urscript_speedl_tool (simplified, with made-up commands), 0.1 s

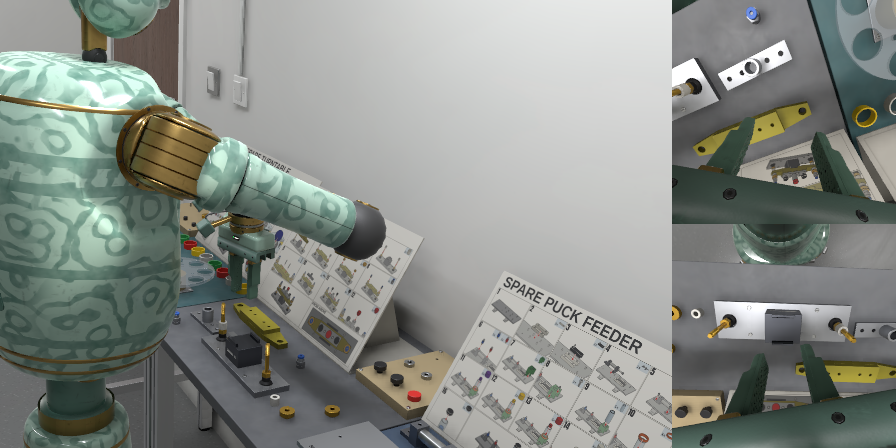R -133 579 1417, 0 100 1, -73 -1 69, 35. L -174 616 1651, -1 100 0, 8 0 100, 60. Base. Camera 741, 2 30 96, 100 -7 0

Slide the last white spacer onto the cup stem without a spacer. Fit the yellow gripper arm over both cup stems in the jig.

right: speedl(in_tool([0.105, -0.226, 0.054, 0.03, 0.02, -0.93]), a=5)
right: rq_move(173)
left: speedl(in_tool([-0.168, -0.064, 0.152, -0.01, -0.01, 2.03]), a=5)
left: rq_move(115)
set_base([0.000, 0.000, 0.00])
